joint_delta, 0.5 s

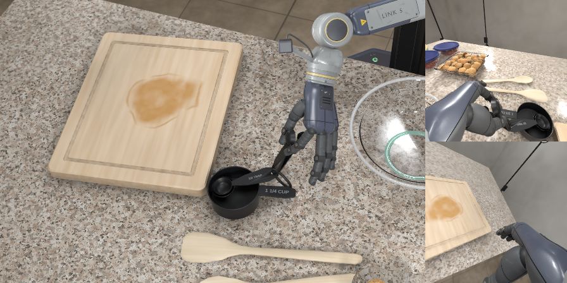R joints 6 100 -64 67 57 -97 53, 592 2 256, 0 0 -100, 100 0 0, 96, tips 15 -12 123, 21 106 124, 4 106 125, -13 107 122, -28 104 102. L joints 74 97 -93 80 54 -62 116, 581 554 140, 57 -5 -82, -7 -100 2, 53, tips 19 -31 125, 20 -59 126, 4 -139 114, -16 -134 108, -36 -120 90. Torso joints 545. Camera 905 1315 1264, -14 -59 -80, -93 36 -11

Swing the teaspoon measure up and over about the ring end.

L560447496576367571643498t502500500i500503499m500501500r500500501l500501501
